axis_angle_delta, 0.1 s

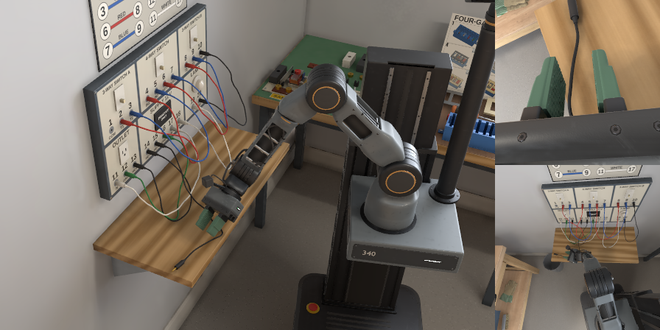R 214 -491 60, 72 -44 -53, -53 -85 -2, 30. Base. Camera 1388 -236 1213, -78 -10 -62, -15 99 3

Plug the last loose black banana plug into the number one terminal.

position: 4.0 -2.4 -0.1; rotation: -0.01 -0.01 1.00 3.0; gripper: 3.3
